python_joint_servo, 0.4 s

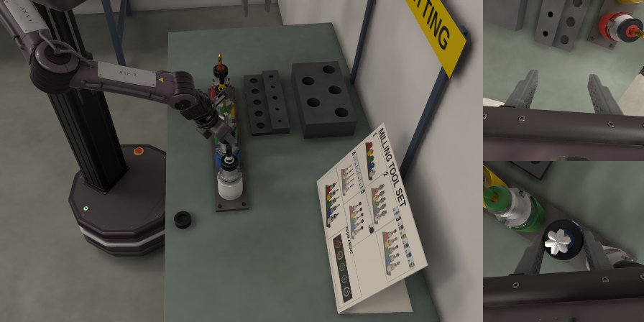R joints 66 25 -97 67 -42 1 57, 568 -37 156, 15 43 -89, 95 -33 0, 50. L joints 101 67 -112 102 -77 1 -97, 454 359 316, 0 0 -100, -66 -75 0, 65. Torso joints 926. Base. Camera 1075 -816 1174, -32 55 -78, 87 49 -1
right.servo_j([1.153, 0.430, -1.692, 1.162, -0.736, 0.017, 0.992])
right.gripper.move(0.050)
left.servo_j([1.762, 1.170, -1.961, 1.773, -1.341, 0.025, -1.695])
left.gripper.move(0.065)
torso.move(0.926)
base.move(0.000, 0.000, 0.000)

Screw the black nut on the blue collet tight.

right.servo_j([1.005, 0.468, -1.539, 1.359, -0.679, -0.501, 1.577])
right.gripper.move(0.039)
left.servo_j([1.760, 1.168, -1.962, 1.771, -1.339, 0.025, -1.695])
